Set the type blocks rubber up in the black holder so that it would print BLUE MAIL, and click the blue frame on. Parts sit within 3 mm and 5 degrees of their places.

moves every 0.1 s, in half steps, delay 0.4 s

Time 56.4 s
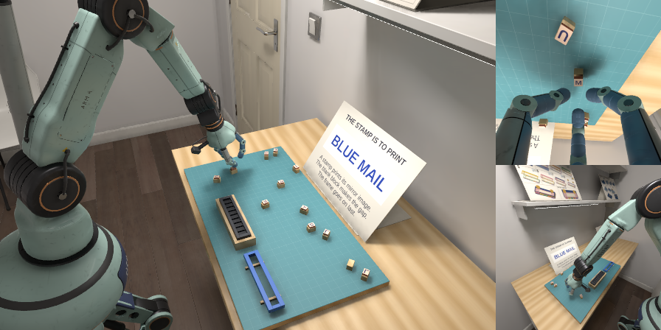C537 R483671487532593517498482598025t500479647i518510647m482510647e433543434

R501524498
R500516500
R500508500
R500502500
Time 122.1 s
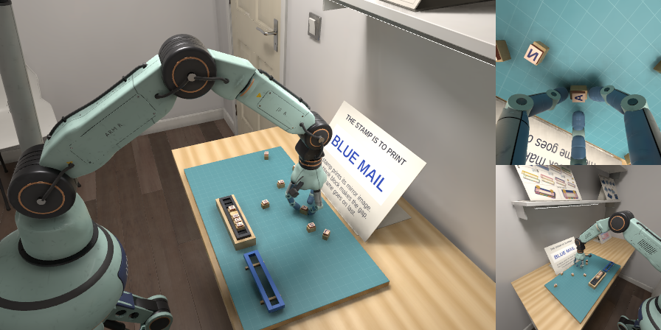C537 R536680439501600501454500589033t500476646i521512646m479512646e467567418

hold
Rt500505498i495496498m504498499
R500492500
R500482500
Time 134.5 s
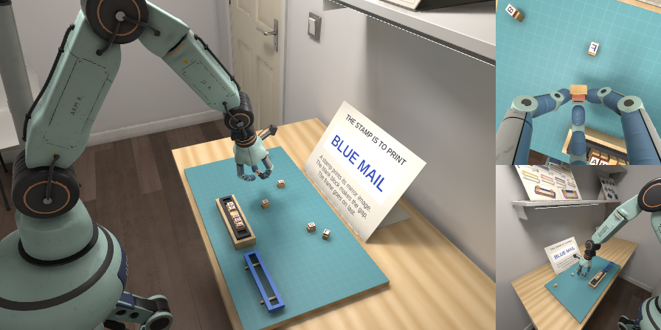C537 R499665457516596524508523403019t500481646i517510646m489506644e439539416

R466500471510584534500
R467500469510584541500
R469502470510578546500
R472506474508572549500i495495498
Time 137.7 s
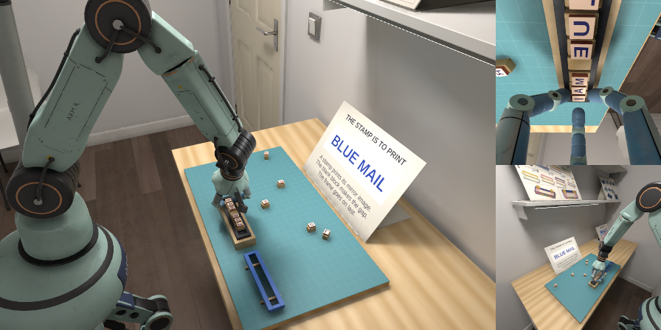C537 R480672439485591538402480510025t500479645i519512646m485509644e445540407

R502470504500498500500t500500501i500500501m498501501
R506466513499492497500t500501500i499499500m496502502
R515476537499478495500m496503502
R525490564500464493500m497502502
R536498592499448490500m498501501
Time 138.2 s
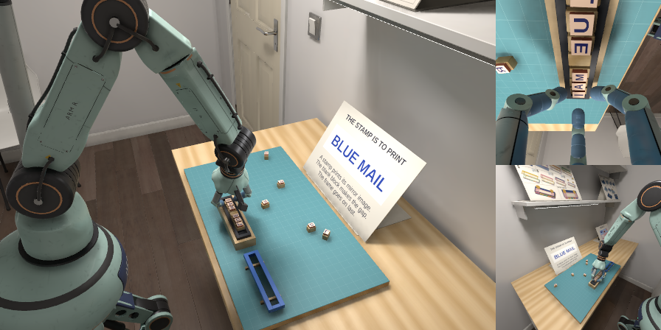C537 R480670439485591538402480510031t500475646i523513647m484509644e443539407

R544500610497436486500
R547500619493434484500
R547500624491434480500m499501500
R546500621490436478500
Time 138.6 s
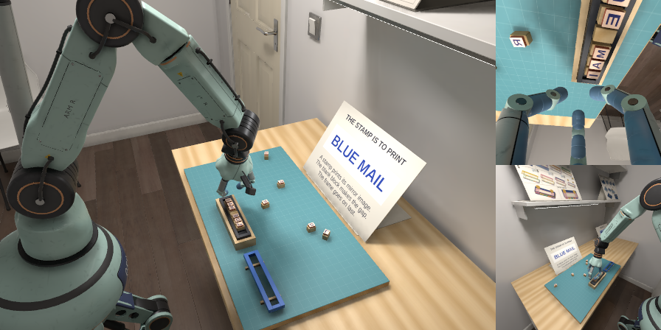C537 R483665447483592535401484494033t500476646i522512647m480511646e442539410

R545500623488438477500
R542506616489446475500
R540512608489452475500
R529524583492464479500
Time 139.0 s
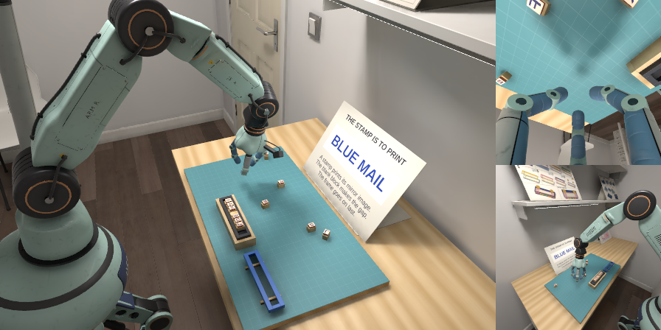C537 R493665472480596520415493449033t500476646i522512647m479512647e449549425

R521536559494474483500
R512536531497486489500
R505528510
R502516501
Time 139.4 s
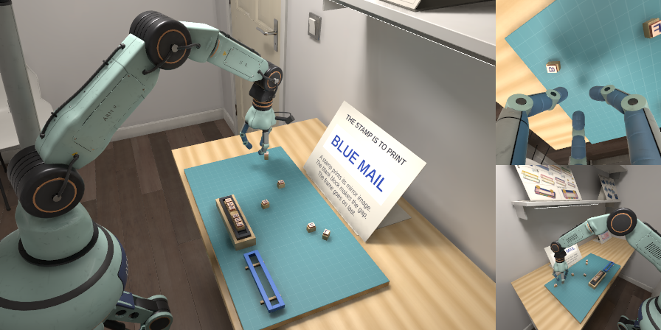C537 R503666497492600504443499418034t500476646i522512647m479512647e451563442

hold
hold
hold
hold
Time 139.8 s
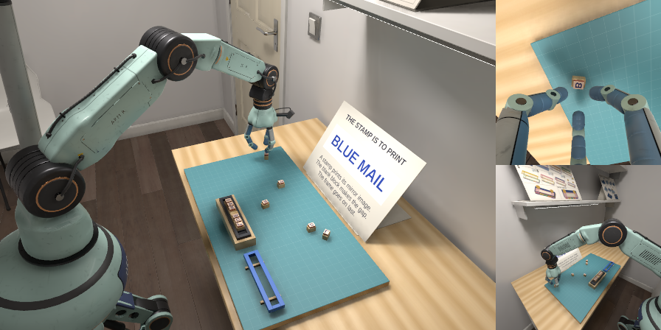C537 R506673506500600500454500411034t500476646i522512647m479512647e452572449

R500510500
R500520500501498498500
R501526498
R501524498
R500520500
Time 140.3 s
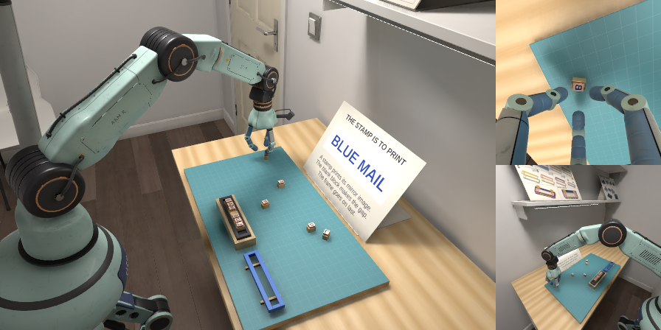C537 R506673506500600500454500411034t500476646i522512647m479512647e452572449

R500514500
R500508500
hold
hold
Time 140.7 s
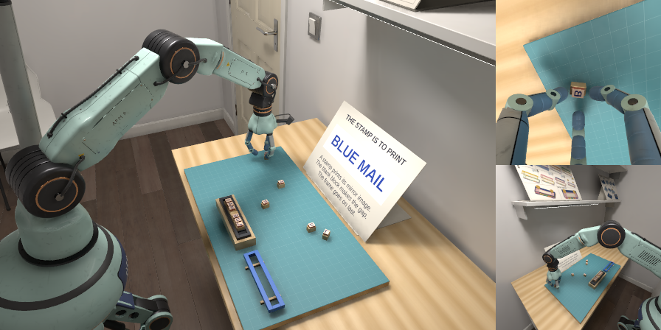C537 R506678505501600501455501411034t500476646i522512647m479512647e453574450

Rt500505500i495497500m504497500
hold
Ri495497500m504497500
Rt500502499i496498498m503498498
Rt500504498i494497496m505497497
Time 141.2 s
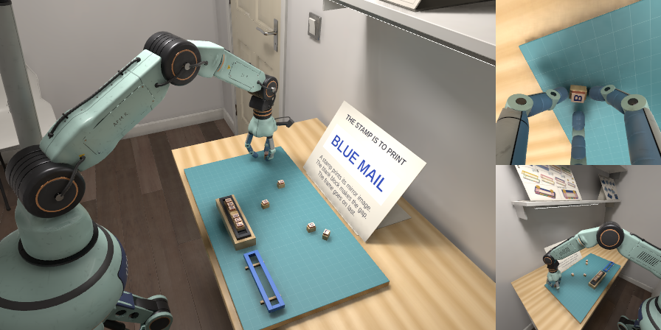C537 R506680505501600501455501411034t500476646i522512647m479512647e453575450

Ri494496497
R500496500t500505499m504498499
R500488500i497495499
R500478500
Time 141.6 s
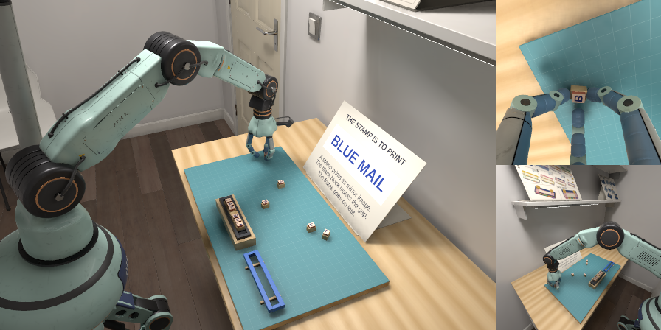C537 R506680505501600501455501411025t500479647i518510647m483510646e453575450

R500472500
R502478501
R500490500
R500498500
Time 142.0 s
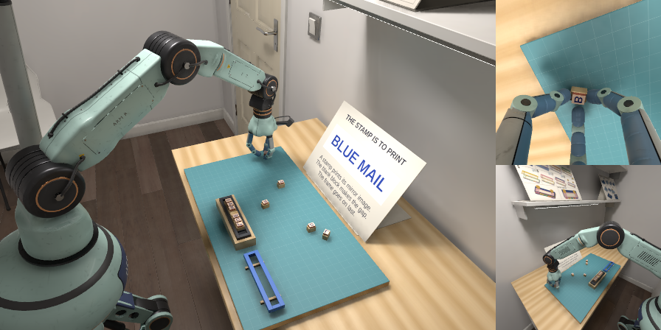C537 R506679505501600501455501411020t500481646i516511646m487507644e453574450

hold
Ri496494497
R500494500
R500482500
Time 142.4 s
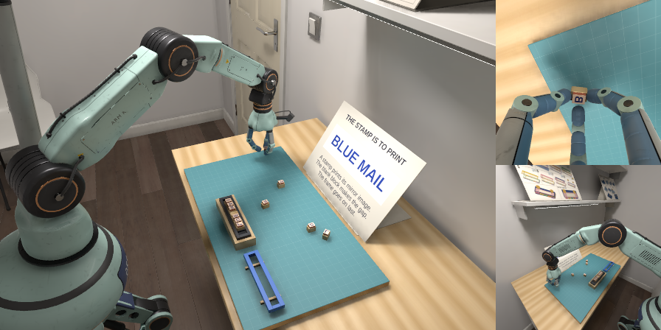C537 R506675505501600501455501411019t500481647i517511647m488507644e452572449

R499468497503500499500
R497456493506496494500
R496454476511486486500
R490464450515472479500
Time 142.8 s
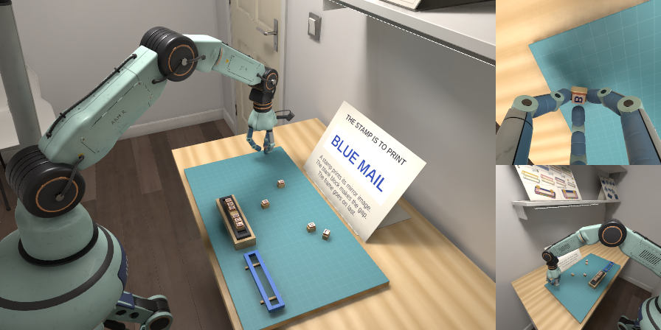C537 R506674505501600501455501411019t500481647i517511646m488507644e452572449

R487478417515454472500t500504498i497494498
R482492394511440467500
R480498378502432466500
R478502373490430471500
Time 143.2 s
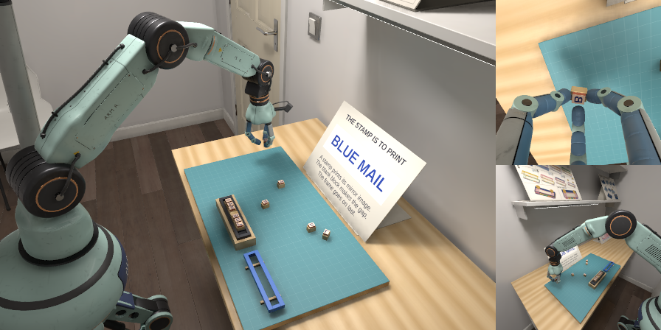C537 R506665502509599507462510408019t500481647i517510646m488507644e449563444

R480502374479430476500
R480502374474430482500
R481500377471430487500
R482500375468430488500
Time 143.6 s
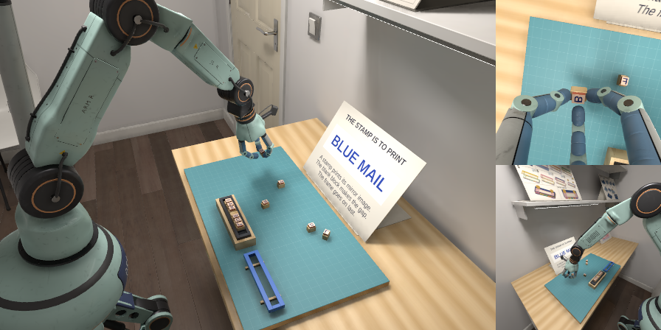C537 R503663478526594520511518402020t500481646i517510646m488507644e440544428

R483500378467430492500
R484500383468432502500
R486502387468434511500
R488504388470434519500
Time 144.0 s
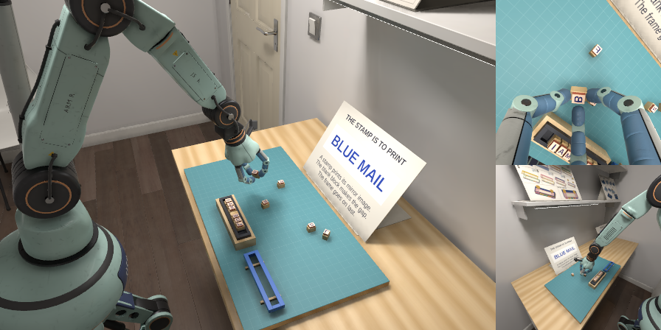C537 R498663450530594517561495421020t500481646i517510646m488507644e434535415

R490512396475438527500
R492524423484454527500
R495532450490470524500
R500530477493486515500
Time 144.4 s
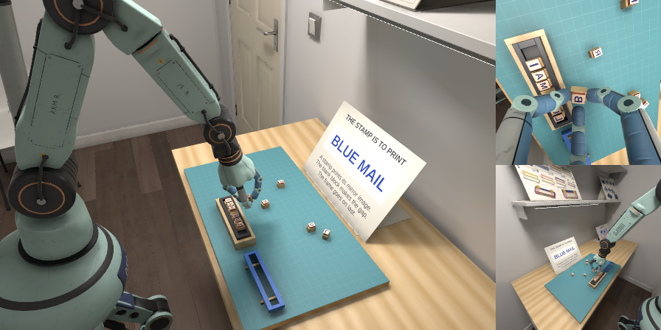C537 R494663425522597508592483464020t500481646i517510646m488507644e431532406

R501522491496496507500
R500512500
R500504500499500502500
hold
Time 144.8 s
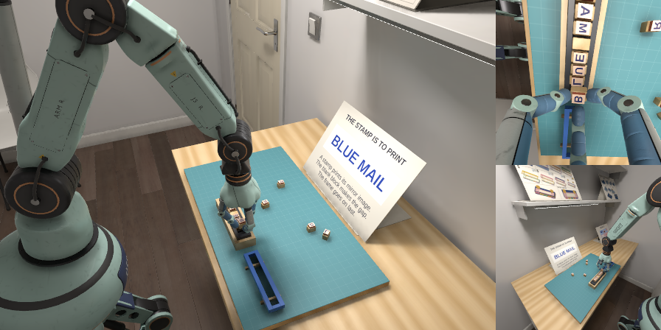C537 R492668409503600502600498495020t500481646i517510646m488507644e438535403

hold
R499502502500502500500
R499504502500504500500
R500504500500504500500
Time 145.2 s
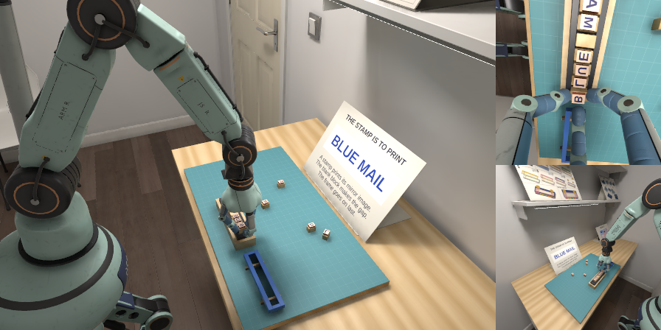C537 R492671409500600500600500496020t500481646i517510646m488507644e441537403

R500504500
R500508500
R500508500
R500506500
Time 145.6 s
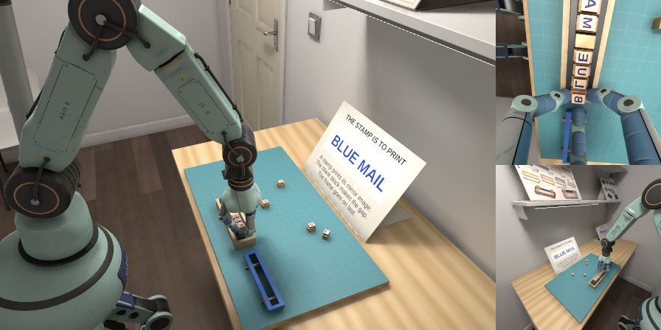C537 R492671409500600500600500494020t500481646i517510646m488507644e441537403

hold
hold
hold
Rt500502499i498498499
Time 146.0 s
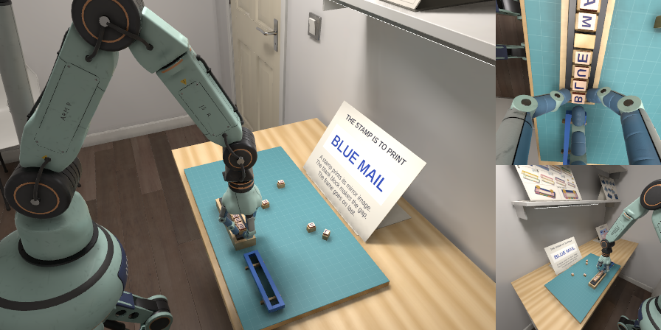C537 R492672409500600500600500493020t500481646i517510646m488507644e442538403

Rt500499500i499500500
Rt500498500i502501500m498501500
Rt500496500i504502500m496502500
hold
Rm496502501
Rm496503501
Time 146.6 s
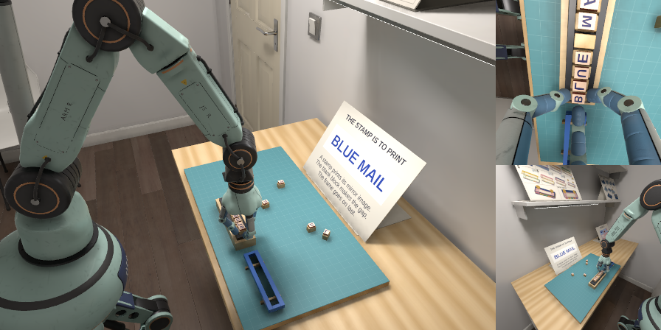C537 R492673409500600500600500493020t500480646i517510647m488507644e443538403

Rm495503502
R500494500
R500482500
R502472501500500496500m498501501
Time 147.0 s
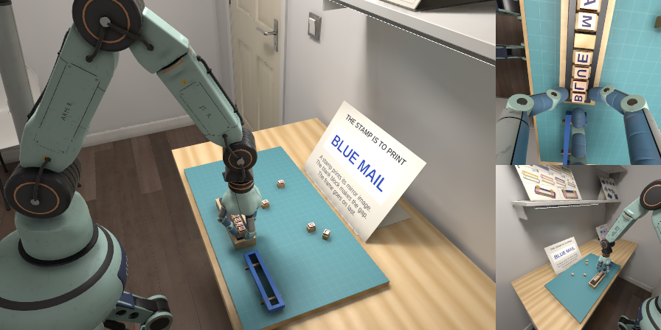C537 R492673409500600500600500493028t500476647i521512647m485509644e443538403

R507468500502498489500
R523472500502492480500
R549484504503484472500
R579494505500476465500
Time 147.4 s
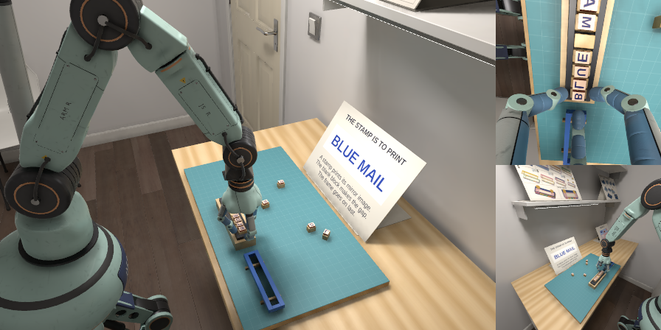C537 R492671409500600500600500493032t500476646i521513647m480511646e441537403

R604500506497470463500
R621502508494466471500
R629502507492464486500
R629502507489464503500
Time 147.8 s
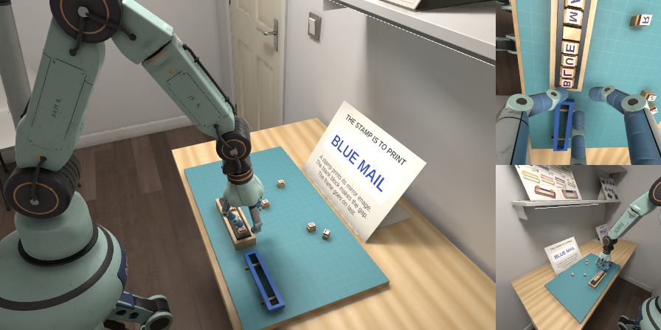C537 R498665409514599503599486500033t500476646i521512647m479512647e436534402

R626506508488464521500
R610516508489470531500
R583528505491478534500
R552532503494486529500
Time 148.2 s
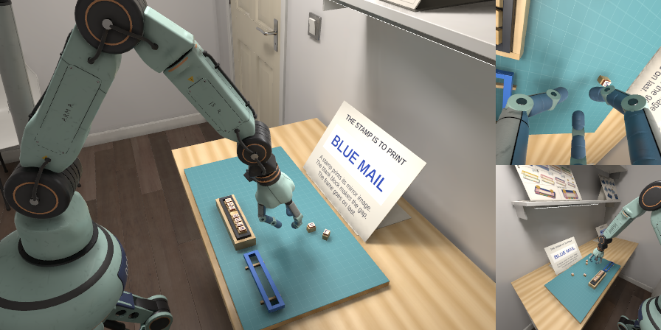C537 R523665411532595505592468524033t500476646i521512647m479512647e446540403

R523530500496494519500
R507520500498498508500
hold
hold
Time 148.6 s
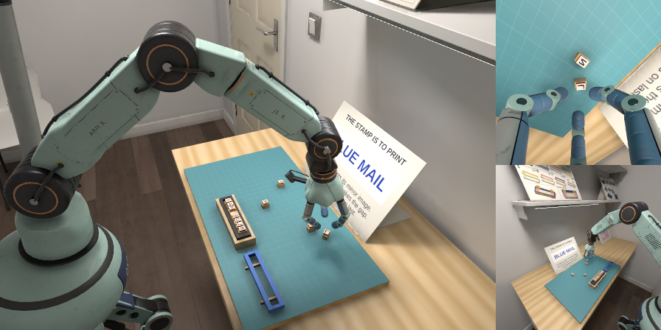C537 R546669412510599502588490546033t500476646i521512647m479512647e466560404

hold
R500510500
R500518500
R500524500
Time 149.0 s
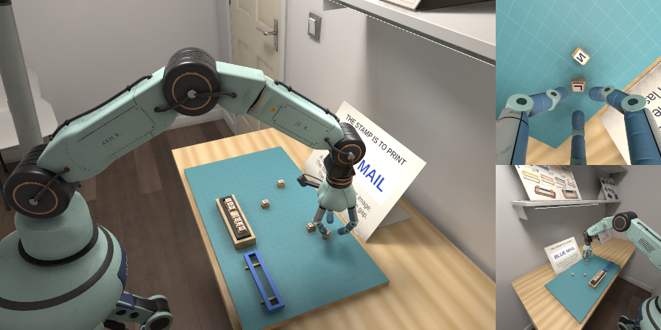C537 R548673412501600500587499549033t500476646i521512647m479512647e472569404

R498526499
R498522499
R500514500501500498500
R500508500
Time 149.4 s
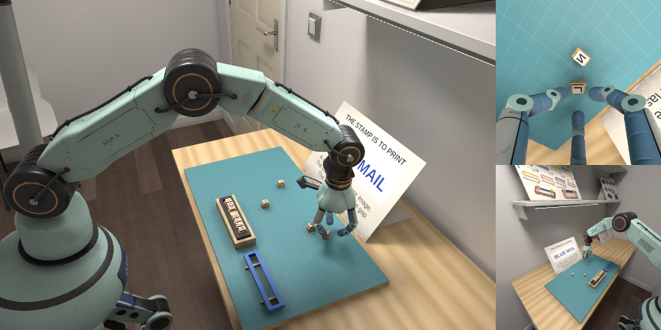C537 R548675412501600500587499549033t500476646i521512647m479512647e472570404

hold
hold
Rt500505500i496497500m504498500
hold
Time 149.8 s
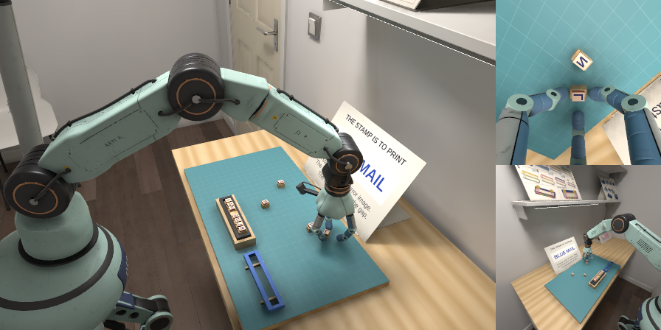C537 R548680412501600500587499549033t500476646i521512647m479512647e473572405

Rt500505500i496497500m505497500
Rt500502499i497498499m503498499
R500498500t500504498i494497497m505497497
R502492501
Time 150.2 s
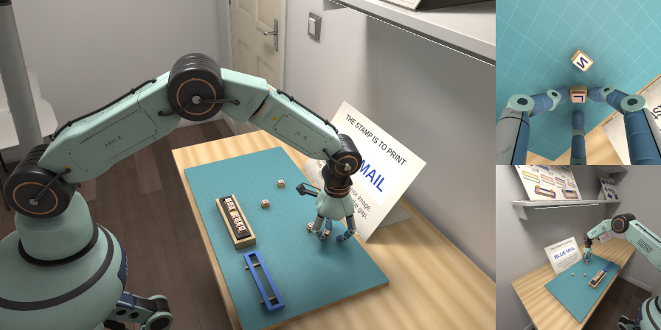C537 R548680412502600500587498549029t500478647i520511647m480511647e473572404

R500484500t500505498i494496497m504498498
R500476500i496495499
R500474500t500504499
R500482500i497494498
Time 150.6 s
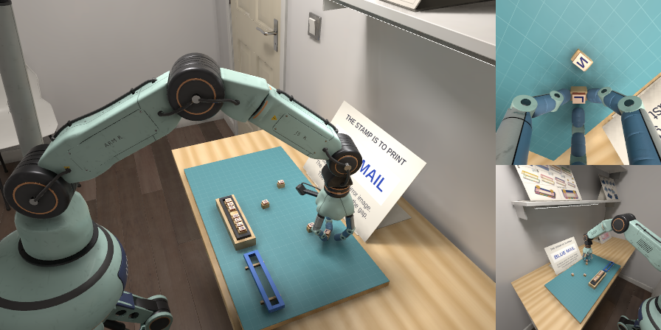C537 R548680412502600500587498549022t500481646i517511646m485508645e473572404

hold
hold
hold
R500488500
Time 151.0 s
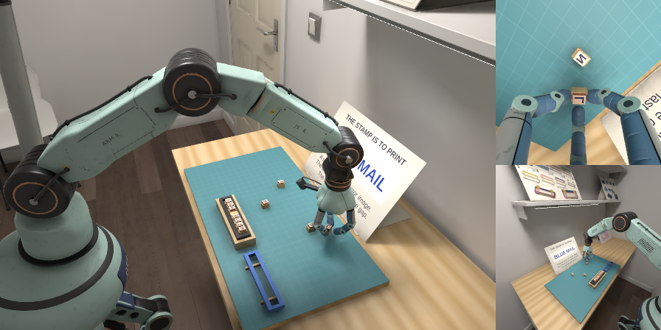C537 R548675412502600500587498549019t500481646i516511647m488507644e472569404

R500474500
R497460501500496496500
R491454504500490488500
R471458513500472477500
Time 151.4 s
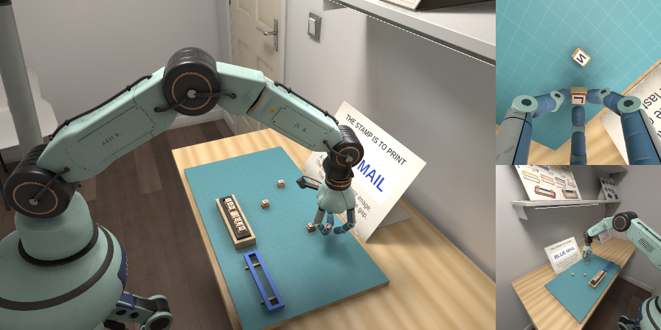C537 R548674412502600500587498549019t500481646i516511646m488507644e472569404

R450472521500454469500
R429486529495434466500i498494498
R414496535489418468500
R406500539483410474500
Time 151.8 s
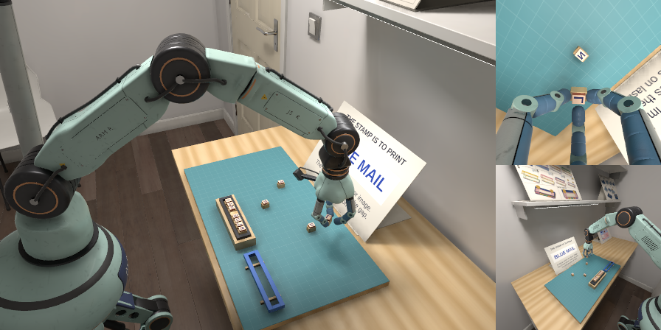C537 R547666412508600501584493554019t500481646i516511646m488507644e468563404

R405500541478408482500
R408502540476410490500
R408502540474410493500
R408500540474410496500
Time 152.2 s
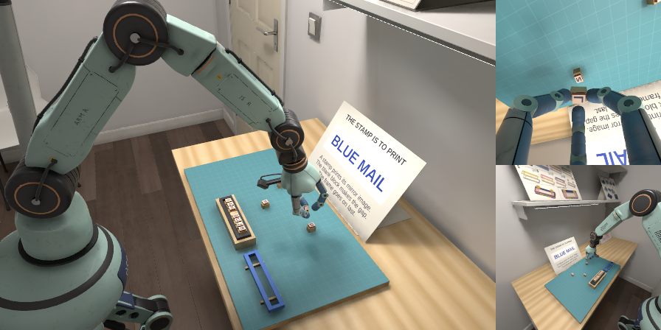C537 R531663420531595506540481590019t500481646i517510646m488507644e451545406

R407498542473408498500
R409500543474408505500
R412500543472408511500
R417502541474412520500
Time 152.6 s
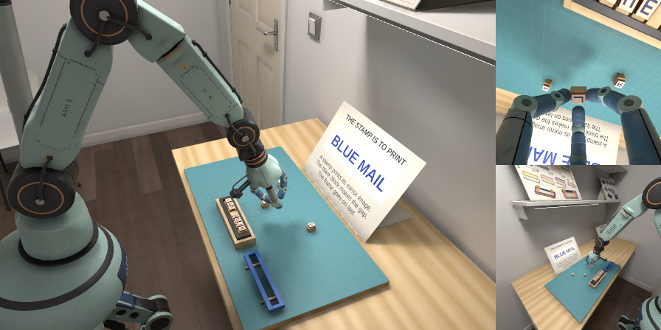C537 R511663429534594510472500596020t500481646i517510646m488507644e439537408

R424506538476418525500
R442520531480436525500
R460532520484456523500
R481530512490478517500
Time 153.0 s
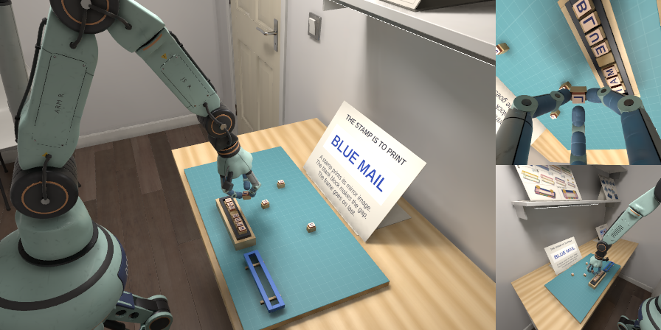C537 R491663438522597510417513554020t500481646i517510646m488507644e431533409

R492524505497492510500
R498514499500498504500
hold
hold
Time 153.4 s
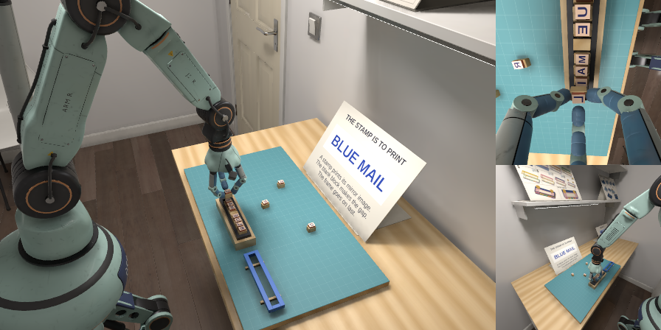C537 R479668444503600501401503514020t500481646i517510646m488507644e433535415

R502500501
hold
hold
hold
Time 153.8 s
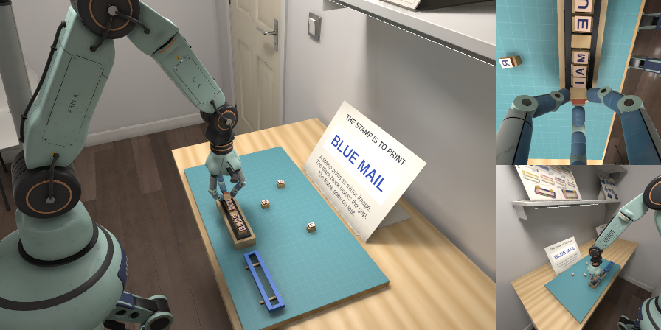C537 R478670444500600500401500511020t500481646i518510646m488507644e436537417

hold
hold
hold
hold
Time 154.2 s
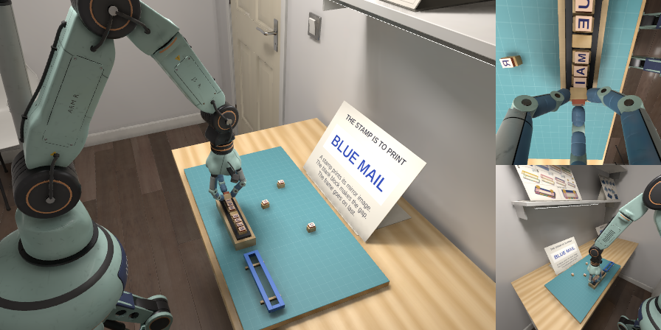C537 R479671444500600500401500512020t500481646i518510646m488507644e436537417

R498502499523502509500
R499500497542506516500
R505498499535506512500
hold
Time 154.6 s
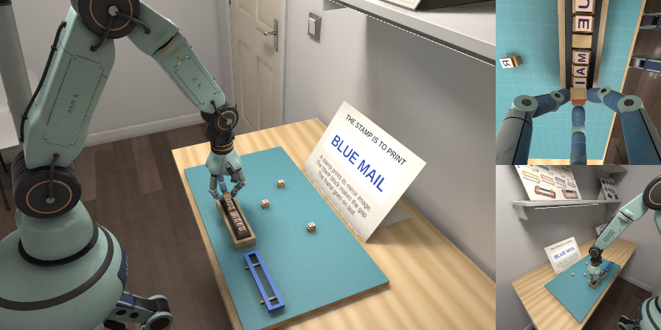C537 R479670444500600500401500512020t500481646i518510646m488507644e436537417

hold
hold
hold
hold
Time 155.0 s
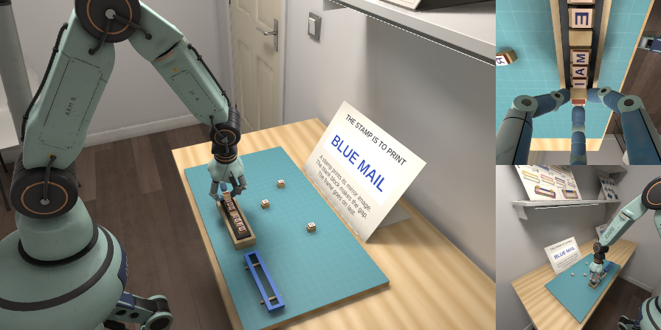C537 R479670444493597521401490513020t500481646i518510646m488507644e438537412

hold
R499496502
R500490504
R501488510500504500500
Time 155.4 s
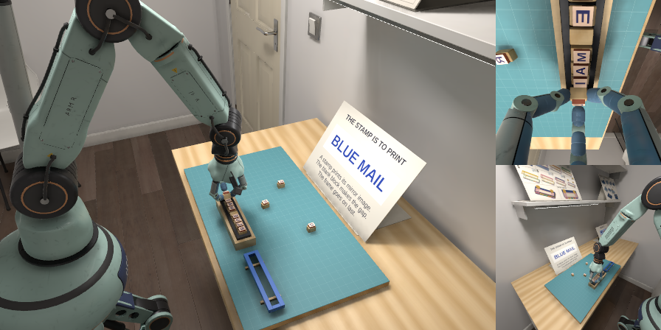C537 R479670444493597521401489513020t500481646i518510646m488507644e438537412

R507486516502508501500
R521484536503520499500
R535484558504532500500
R544502575506542501500
R549524581509546501500
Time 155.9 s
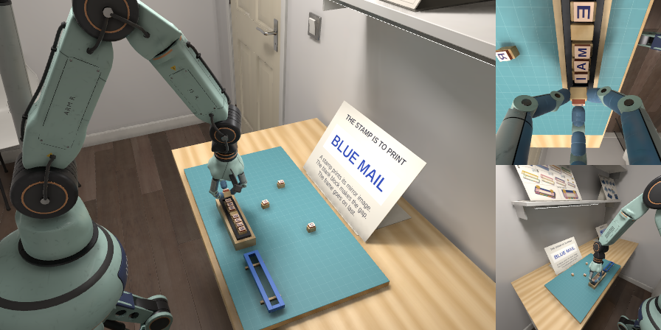C537 R479669446493597522402490515020t500481646i518510646m488507644e437537412

R540542569509538501500
R528550550506528501500
R517542526504516500500
R507532511503508499500
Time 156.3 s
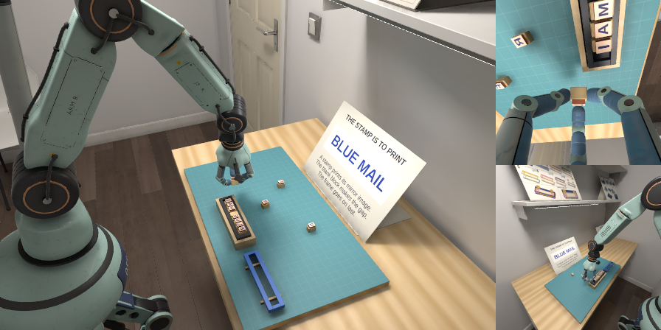C537 R486667457498597526407488536020t500481646i518510646m488507644e439538416

R501518503
hold
hold
hold
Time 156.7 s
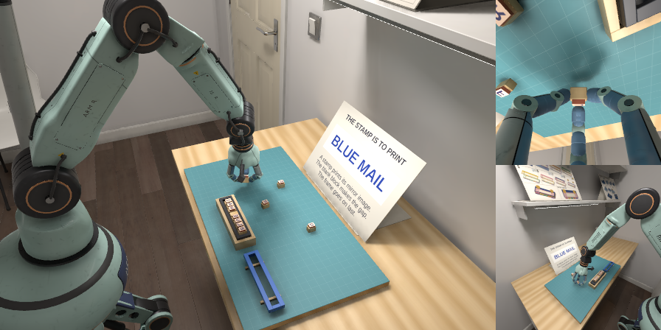C537 R493676469502595530417485554020t500481646i518510646m488507644e447546423

R498506499501498498500
R498512499500498496500
R499510497
R499504497
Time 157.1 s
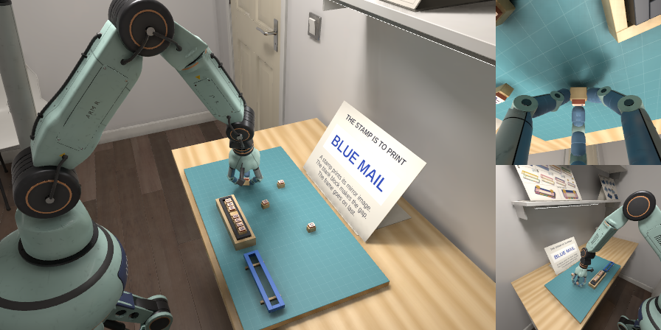C537 R493678469503595530418485555020t500481646i518510646m488507644e448548424

R500504496
R501504494
hold
Rt500505498i496496499
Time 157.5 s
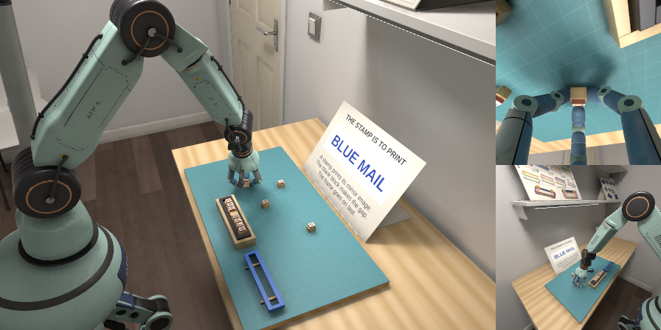C537 R493680469505595531417486555020t500481646i518510646m488507644e448548424

hold
hold
Rt500502499i498497499
Rt500499500i500499500
